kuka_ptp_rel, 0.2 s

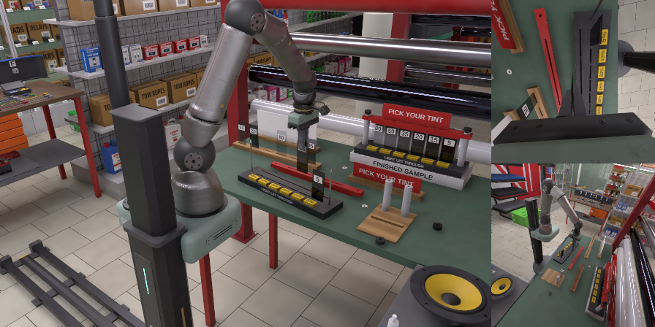R joints 48 19 39 120 -17 46 97, 447 -99 168, 0 0 -100, -100 9 0, 3. Torso joints 564. Base. Camera -654 -767 715, 69 58 -43, 63 -78 -4

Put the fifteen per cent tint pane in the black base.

PTP_REL {A1 5.83, A2 -2.68, A3 -1.27, A4 5.71, A5 2.04, A6 -4.23, A7 -6.07}
GRIP(0.0)
